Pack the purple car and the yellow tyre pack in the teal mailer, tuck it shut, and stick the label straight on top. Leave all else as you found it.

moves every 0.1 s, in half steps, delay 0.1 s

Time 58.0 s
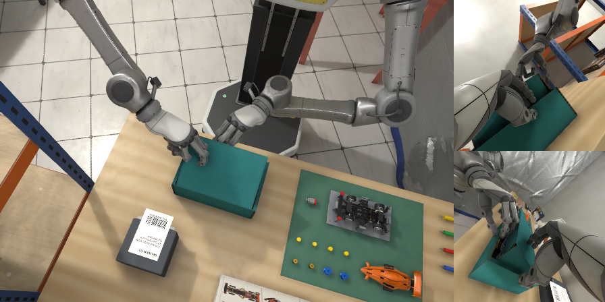C565 R491695338519594470585470457069t512508634i525594635m507594635r489543572e420611426 L513704351448565445545576547015t516466634i526433635m507434635r489456571e637686376

R506532514 L522472520m500485502
R506532511 L532460518
R505528507i502495500 L542450514m500494501e535480491
R503524506 L547444511m500507499e539472487
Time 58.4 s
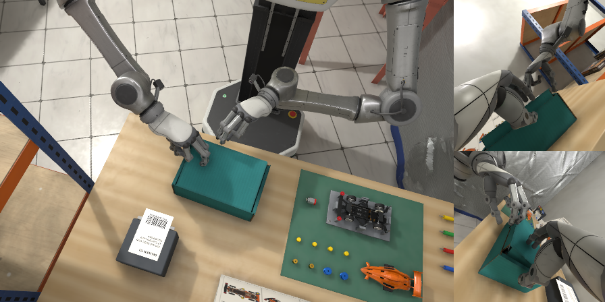C565 R492701340519594471585470456069t512508634i528594636m507594635r489543572e420617427 L517699355448565445545576547030t515470634i526429635m506419636r489456571e641685377

R503518506i500496500 L547446505m500510499e541470488
R503512503 L542454498e538472488
R501506501i499497499 L525472496e521482492
Ri498498499 Le506494497
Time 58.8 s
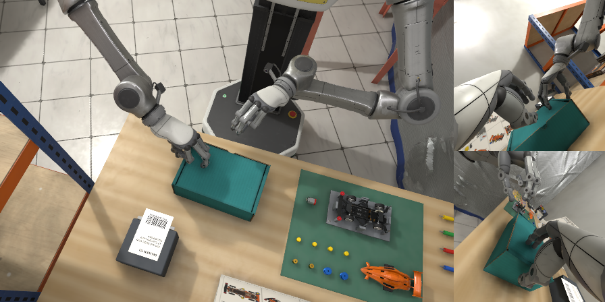C565 R492705341518594471585470457068t512508634i528593636m507594635r489543572e420620427 L526689356448565446545576547027t515470634i526428635m506426635r489456571e650679375

hold
hold
hold
Ri498498501
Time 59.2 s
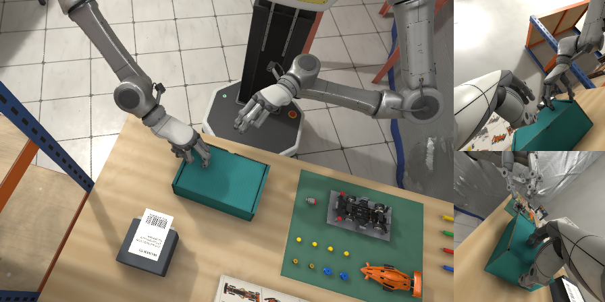C565 R492705341519594471585470457069t512508634i527593635m507594635r489543572e420620427 L528687356448565445545576547026t515470634i526428635m506428635r489456571e651679374

R498490496499504501500t500503500i499494501m500496500 L508498488501506496500
R492468490499510501500t501506500m500493500 L518496462504516487500
R485460475499522499500t501509500i500495500 L528494439503526479500
R472472456497536494500t501504500i500495500m500495500 L538492426504534471500e562368443
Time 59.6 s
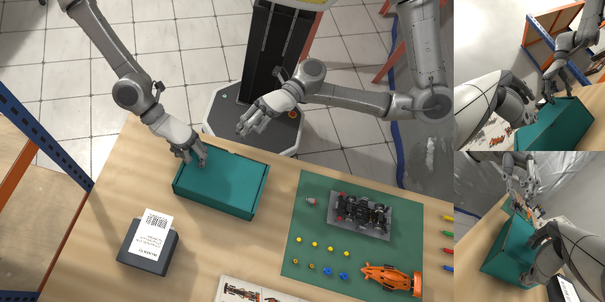C565 R491701339517594470583470453059t512512634i526588636m507588635r489543572e419619428 L530687350448570450554572544026t515470634i526428635m506428635r489456571e654673371

R462488444497548492500t501503500i500495500m500495500 L539490422506540467500e555346442
R456492438495556490500t500500499i500499500m500499500 L535486423508544464500
R457492437495560490500t500506499i500498499m500497499r500500499 L532486432510546463500
R462496438495560490500t500501500i500499500m500499500r500500499 L527486444510546463500
